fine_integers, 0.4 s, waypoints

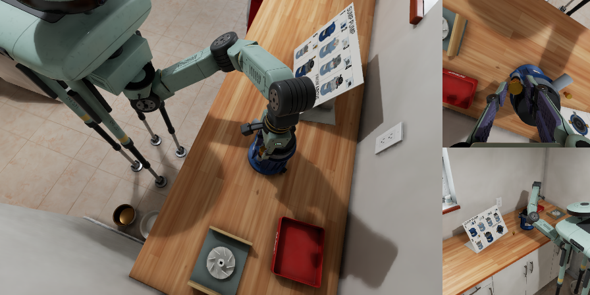R 727 -36 219, 0 0 -100, -55 83 0, 33. Base. Camera 723 -331 798, -18 37 -91, 88 47 2
72720,-3630,21945,-9081,30057,-53,3333,0,0,0

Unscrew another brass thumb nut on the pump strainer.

72721,-3639,21956,3823,31142,-46,2138,18,-9,0
